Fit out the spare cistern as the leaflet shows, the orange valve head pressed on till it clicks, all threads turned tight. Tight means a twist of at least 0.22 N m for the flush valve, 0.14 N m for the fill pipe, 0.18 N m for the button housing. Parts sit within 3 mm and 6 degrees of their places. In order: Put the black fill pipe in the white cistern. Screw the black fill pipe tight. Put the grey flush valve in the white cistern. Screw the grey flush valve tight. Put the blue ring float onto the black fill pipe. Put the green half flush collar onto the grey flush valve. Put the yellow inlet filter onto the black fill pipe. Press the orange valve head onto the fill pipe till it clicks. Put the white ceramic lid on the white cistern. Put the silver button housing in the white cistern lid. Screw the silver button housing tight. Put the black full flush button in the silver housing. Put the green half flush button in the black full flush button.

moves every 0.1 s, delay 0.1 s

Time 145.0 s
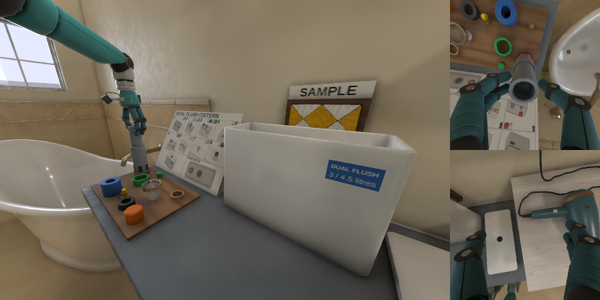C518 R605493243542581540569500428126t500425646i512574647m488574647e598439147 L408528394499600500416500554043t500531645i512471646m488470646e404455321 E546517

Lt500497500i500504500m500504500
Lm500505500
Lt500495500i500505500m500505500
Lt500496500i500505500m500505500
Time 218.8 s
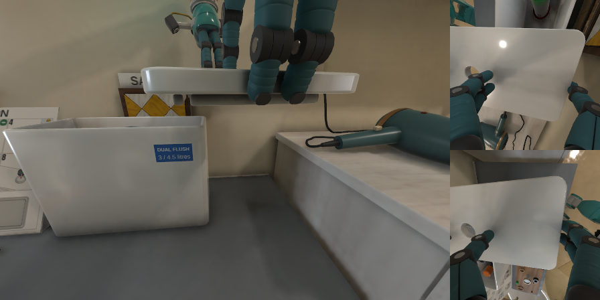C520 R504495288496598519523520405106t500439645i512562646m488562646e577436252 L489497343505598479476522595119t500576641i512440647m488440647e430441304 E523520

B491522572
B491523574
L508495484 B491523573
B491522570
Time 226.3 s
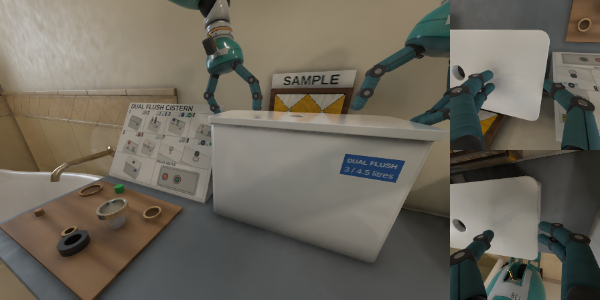C520 R572508314474597500589523460075t500439645i512532647m488529647e605461241 L502511343517597481410523537080t500538646i512440647m488440647e435445306 E523520

R501500500i500526500m500526501 Lt500501501
Ri500520499m500525500 Lt500505501
Rm500517499 Lt500509501
R501498500 Lt500512500
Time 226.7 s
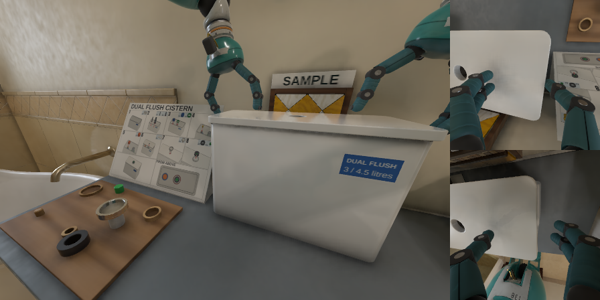C520 R573508314474597500588523460101t500439645i512558647m488556648e604461241 L503510342518597481410524537087t500544647i512440647m488440647e435445306 E523520

R501497500i500502499 Lt500513499
Lt500512499
Lt500509499
hold
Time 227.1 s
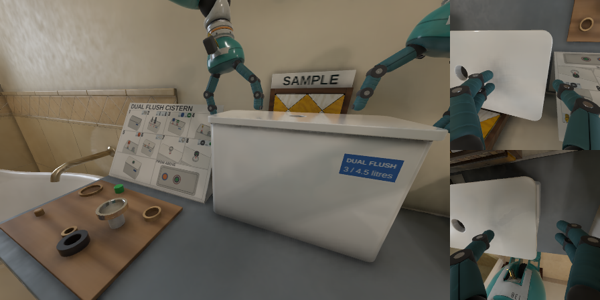C520 R573508314474597500588523460103t500439645i512560647m488559647e605461241 L503510342518597481410524537101t500558646i512440647m488440647e435445306 E523520

hold
Re500492498 Lt500501499
Re499483497
Re498478497
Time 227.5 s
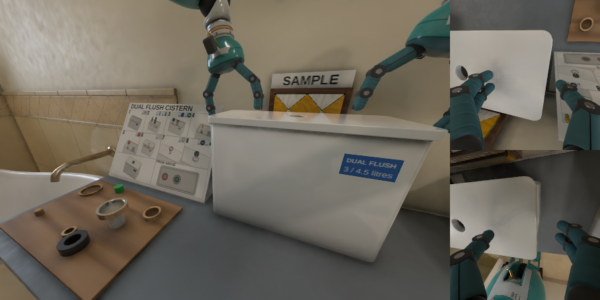C520 R573508314474597500589523460103t500439645i512560646m488559647e604458241 L503510342518597481410524537103t500561645i512440647m488440647e435445306 E523520

Re497477497
Re495478498
R500499500e493478498
Re492478499
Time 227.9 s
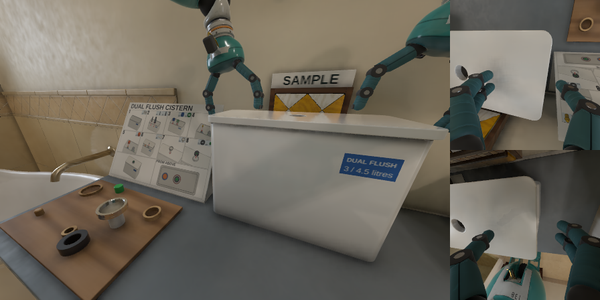C520 R573508314474597500589523460103t500439645i512560646m488559647e602448240 L503510342518597481410524537104t500561645i512440647m488440647e435445306 E523520

Re491479500
Re490480500
Re489480500
Re487481501
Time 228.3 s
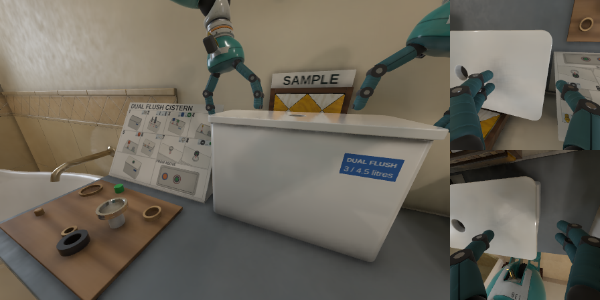C520 R573507314474597500589523460103t500439645i512560646m488559647e598439240 L503510342518597481410524537104t500561645i512440647m488440647e434445306 E523520

Re486483502
R500499500e485483502
Re485484503
Re484485504
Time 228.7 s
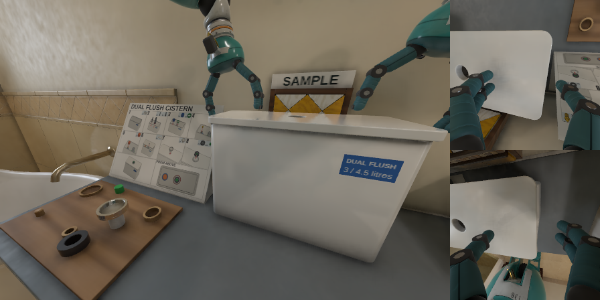C520 R573508314474597500589523460103t500439645i512560646m488559647e591432241 L503510342518597481410524537104t500561645i512440647m488440647e435445306 E523520

Re483486504
Re481486503
Re483490504
hold
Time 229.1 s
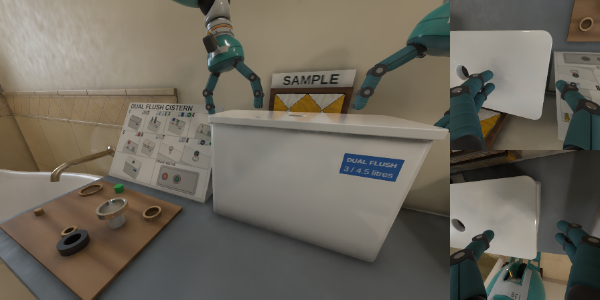C520 R573508313475597500589523460103t500439645i512560646m488559647e584426243 L503510342518597481410524537104t500561645i512440647m488440647e435445306 E523520

hold
hold
hold
hold
R502495499501500499500 L499488500500498501500
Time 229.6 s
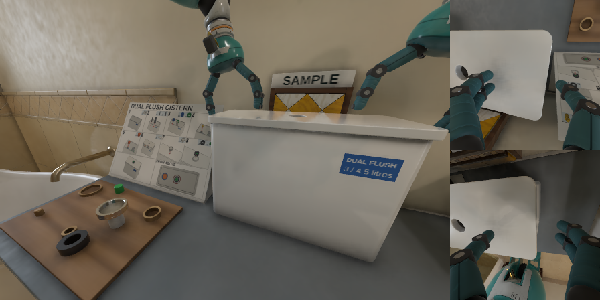C520 R573508313475597500589523460103t500439645i512560646m488559647e583426243 L503510342518597481410524537104t500561645i512440647m488440647e435445306 E523520

R504490498503500497500 L495477498501495502500t500495500i500504500m500503500
R506485496505501495500e505486485 L479476491501491504500t500488500i500512500m500511500
R507483494506501493500e509486482 L461485484501489505500t500488500i500512500m500511500
R510482492507501492500e509483477 L449495481502488505500i500512500m500511500
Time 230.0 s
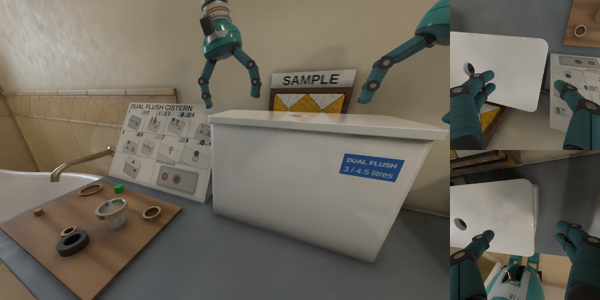C520 R575503312480598505590520460103t500439645i512560646m488559647e585421237 L496502340515598484406519528089t500553645i512447647m488447647e425438303 E523520

R513483490508501491500t500496500i500504500m500504500e508481474 L445505479502487505500t500496500i500510500m500511500
R517483489509501490500t500488500i500512500m500512500e509482471 L446514480502486505500t500496500i500505500m500504500e451494480
R520486487509501490500t500488500i500513500m500514499e511485471 L449523481501487505500t500495500i500504500m500504500
R522489485509501490500i500509500e515489469 L452530482501488505500t500501501i500503500m500503500
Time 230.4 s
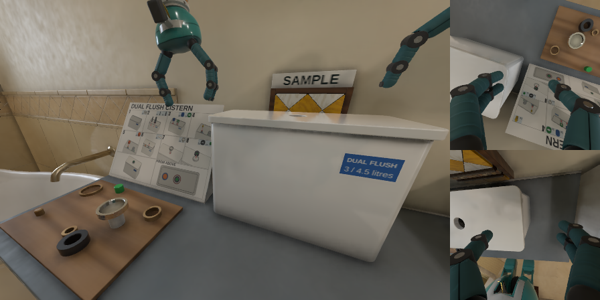C520 R582495308494598518591513461120t500431646i512568647m488568647e590413225 L473505331510599491401511509073t500547645i512457647m488457647e403436294 E523520

R523493483508501490500t500496500m500504500e518494469 L454537483502489505500t500491500i500512499m500512499
R524494483509502490500e517496468 L457538484502490504500t500496500i500501500m500502500e482504489
R525499482509502490500e518500469 L459542485502490503500t500489499i500506499m500507499e471515484
R526502481508501490500m500499500e521506470 L460544485503489503500t500501500i500495500m500496500
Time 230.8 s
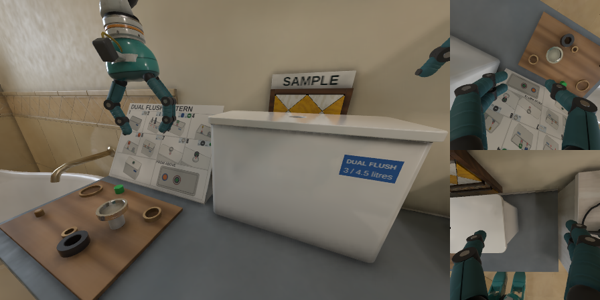C520 R593493301509594532592504460126t500425645i512574646m488575646e598412212 L453521323505600494400504493060t500541646i512463646m488463647e389440287 E523520

R525494483509501490500e519505467 L461540487504488503500t500502500
R524502482507501491500e519510472 L466545487502490503500
R522502484507501492500e518512474 L474543490501493503500
R519500488507501493500e516513477 L486534495501496502500
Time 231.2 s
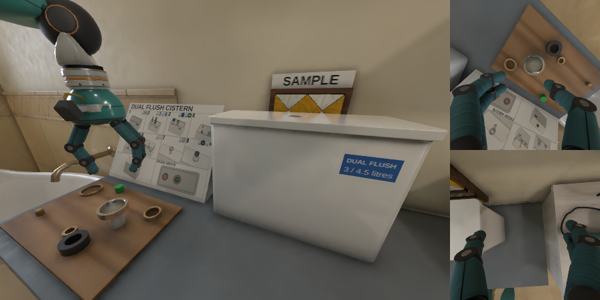C520 R604492294522587543591497459126t500425645i512574647m488574647e607416198 L437541317501600499403501477064t500541645i512460646m488460646e381446282 E523520

R515500490505501494500e514514482 L495524499
R511501492503501495500e511512487 L498513500
R508500494503500497500e508510490 L500504500
hold
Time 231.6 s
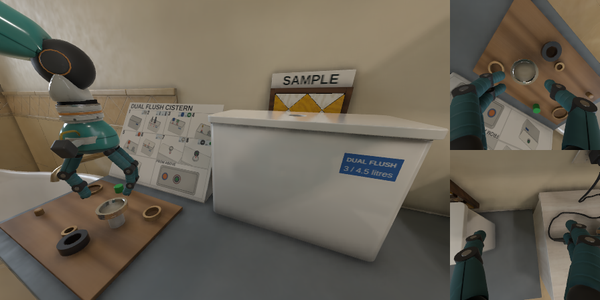C520 R611492290530582549590493458126t500425645i512574647m488574646e612421191 L434549316500600500403500475064t500541645i512460646m488460646e382448283 E523520

R501501499 L500501500
hold
hold
hold
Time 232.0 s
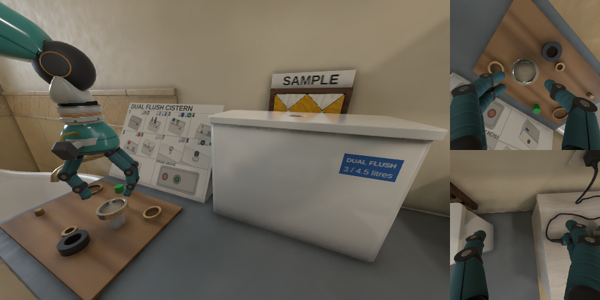C520 R611492289530581550591493458126t500425645i512574647m488574646e612421191 L434550316500600500403500475064t500541645i512460646m488460646e382448284 E523520

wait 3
R500501500
L501500500
hold
hold
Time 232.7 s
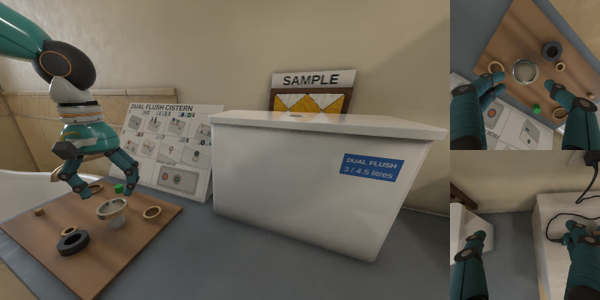C520 R611492289530581550591493458126t500425645i512574647m488574646e612422191 L435550316500600500403500475064t500541645i512460646m488460646e383448284 E523520

hold
L500510498
L500521497t500499500i500501500m500501500
L500524498t500496500i500503500m500503500
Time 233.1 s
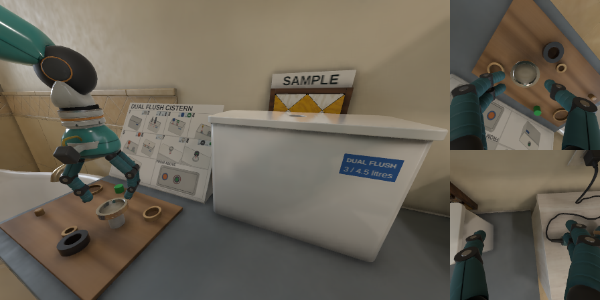C520 R611492289530581550591493458126t500425645i512574647m488574646e612422191 L435554315500600500403500475064t500541645i512460646m488460646e384450286 E523520

L501520499t500499500i500501500m500501500
L500511500
hold
L500500500
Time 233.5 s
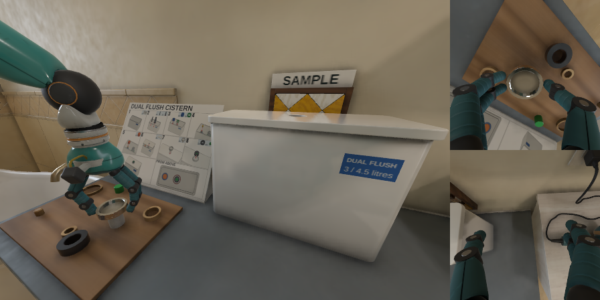C520 R611492289530581550591493458126t500425645i512574647m488574646e612422191 L435560315500600500403500475062t500540645i512461646m488461646e386452288 E523520

Lt500496500i500504500m500504500
Lt500495500i500505500m500505500
Lt500495500m500505500
Lt500495500i500505500m500505500
Lt500499500i500505500m500504500
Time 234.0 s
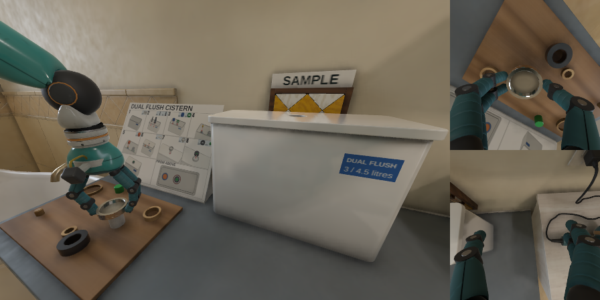C520 R611492289530581550591493458126t500425645i512574647m488574646e612422191 L435560315500600500403500475052t500536646i512466646m488466647e386452288 E523520

Lt500488498i500508499m500508499
Lt500476493i500517496m500517496
Lt500469489i500522494m500522494
Lt500474491i500520495m500520495
Lt500475492
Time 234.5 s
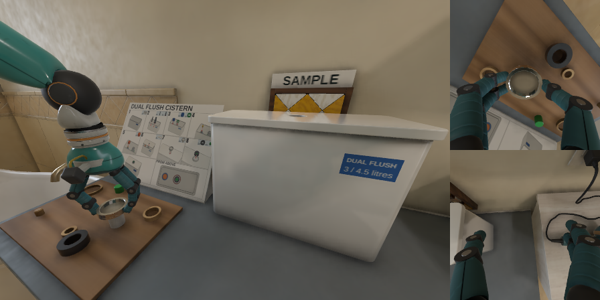C520 R611492289530581550591493458126t500425645i512574647m488574646e612422191 L435560315500600500403500475049t500533645i512466646m488467647e386452288 E523520

Lt500478494i500519496m500519496
Lt500479494i500518496m500518496
Lt500480495i500517496m500517496
L500498500500499500500t500481496i500516497m500516497
L500487499500496500500
L502473499500491500500t500481495i500515497m500515497
L510460501500486500500t500481495
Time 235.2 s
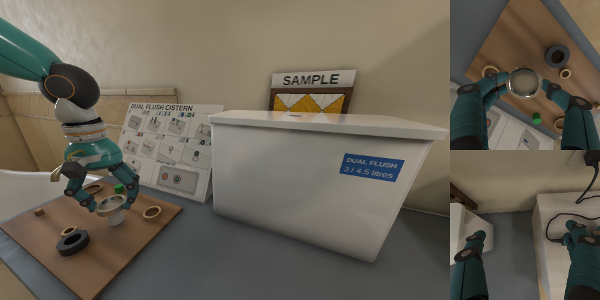C520 R611492289530581550591493458126t500425645i512574647m488574646e612422191 L435554315500600500405500468049t500534645i512467646m488468647e383450285 E523520

L520451502500482499500t500482495m500514497
L532450503499480500500
L541452504499479500500
L545454505499479500500
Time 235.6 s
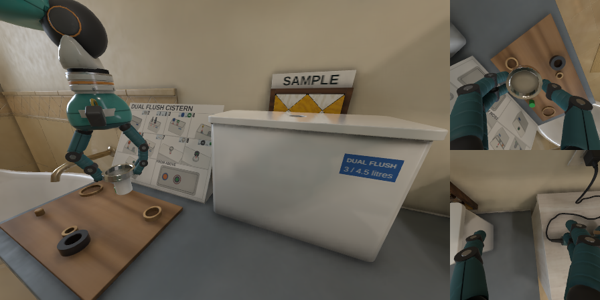C520 R611492289530581550591493458126t500425645i512574647m488574646e612421191 L448532317500600500419500442049t500533645i512467646m488467647e387444286 E523520

L545454505500480500500e530479514
L545454504500480500500e533478513
L545455504499480499500e535478511
L547458505499480499500
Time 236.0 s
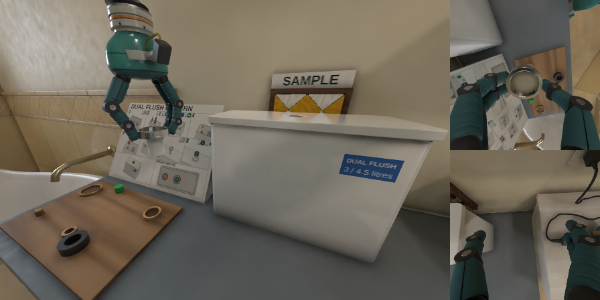C520 R611492289530581550590493458126t500425645i512574647m488574646e612422191 L468512319500600500440500420049t500533645i512467646m488467647e401434292 E523520

L550460506500480500500
L554466506500479500500
L557472507500478499500e554484507
L560480507500477499500e558487504
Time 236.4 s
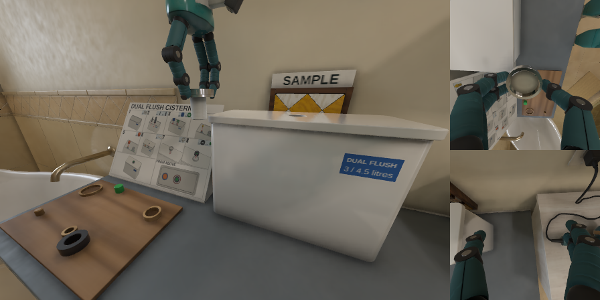C520 R611492289530581550590493458126t500425645i512574647m488574646e612421191 L492497322500600500469500405049t500533645i512467646m488467647e423426296 E523520

L561488507500477500500e561494503
L561494507500478499500e561501501
L557499507500480499500e558506499
L544500505501485499500
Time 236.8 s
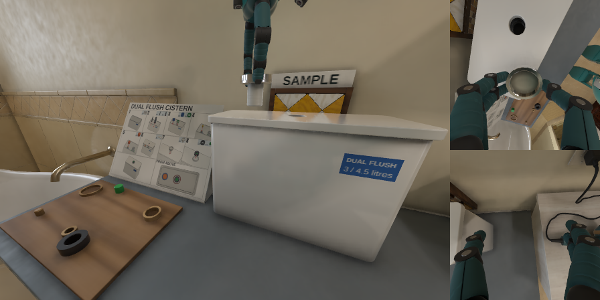C520 R611492289530581550591493458126t500425645i512574647m488574646e612421191 L518494326500600499503499400049t500533645i512467646m488467647e450426297 E523520

L529503504501491500500
L515499503501495499500
L505500501
hold
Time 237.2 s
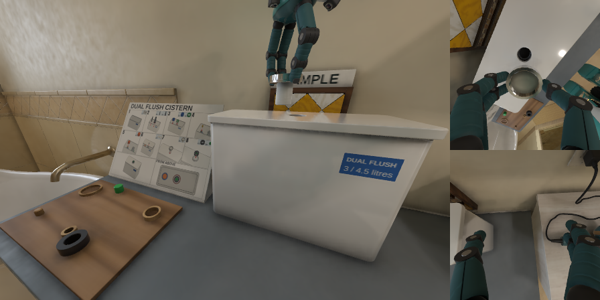C520 R611492289530581550591493458126t500425645i512574647m488574646e612422191 L527494327500600500512500401049t500533645i512467646m488467647e459428296 E523520

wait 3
L500500500
hold
hold
L512503502
L522505504
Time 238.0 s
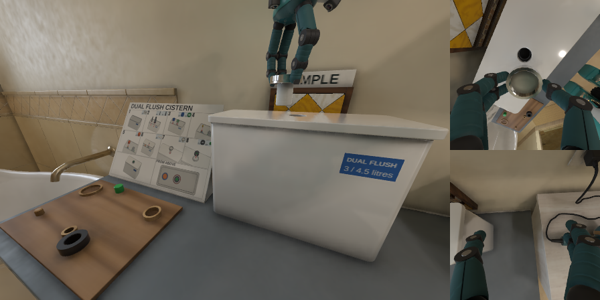C520 R611492289530581550591493458126t500425645i512574647m488574646e612421191 L527494327500600500512500401049t500533645i512467646m488467647e461429296 E523520

L521508504
L515509503
L507510501
L502509500
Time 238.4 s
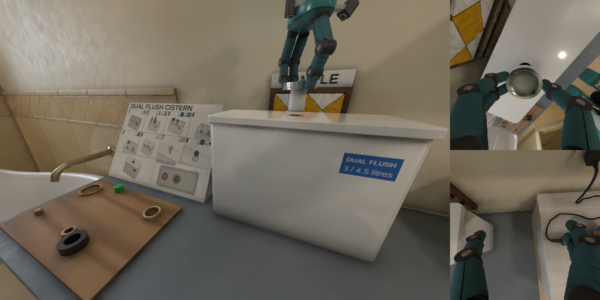C520 R611492289530581550591493458126t500425645i512574647m488574646e612421191 L535498329500600500512500401049t500533645i512467646m488467647e468434296 E523520

L500506500
hold
hold
hold
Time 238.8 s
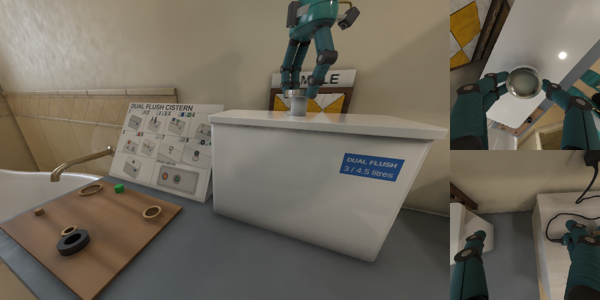C520 R611492289530581550591493458126t500425645i512574647m488574646e612422191 L535500329500600500512500401049t500533645i512467646m488467647e468434296 E523520

L500505500
L500509500
L500511500
L500510500e501501500
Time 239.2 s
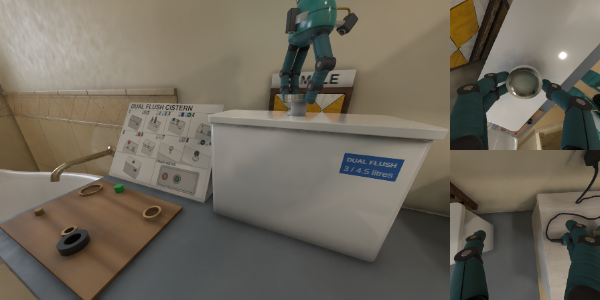C520 R611492289530581550591493458126t500425645i512574647m488574646e612422191 L535503329500600500512500401049t500533645i512467646m488467647e468436297 E523520

L500510500
L500509500500503500500
L499506500500522500500
L500502501500543501500
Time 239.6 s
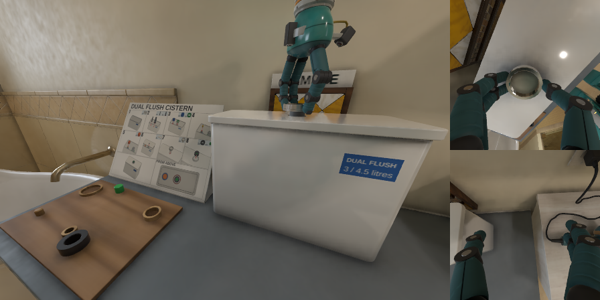C520 R611492289530581550591493458126t500425645i512574647m488574646e612422191 L535507329500600500498500400049t500534645i512467646m488467647e467437298 E523520

L500500500501551501500e499507503
L500500500501553500500
L500500500500554501500e498506503
L500501500500553501500
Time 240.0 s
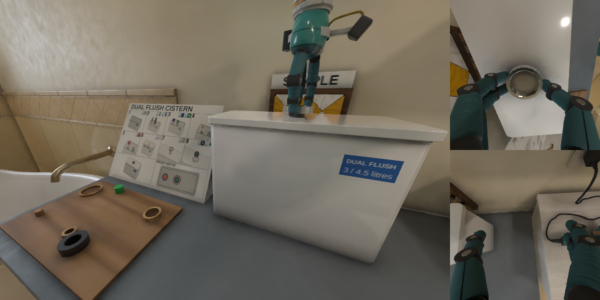C520 R611493289530581550591493458126t500425645i512574647m488574646e612421191 L535508329500600500427500432049t500534645i512467646m488468646e467441299 E523520

L500500500501553501500e498506503
L500500500501554500500
L500501500500554501500e499506502
L500501500500553501500
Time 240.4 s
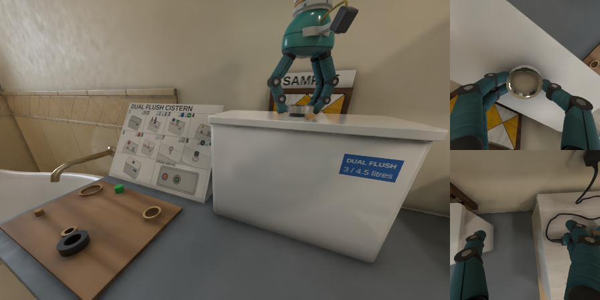C520 R611492289530581550591493458126t500425645i512574647m488574646e612422191 L535508329500600500400500507049t500534645i512467646m488468646e466444301 E523520

L500500500501553501500
L500500500501553501500e499504502
L499501500500553501500
L500501500500554501500e500505501
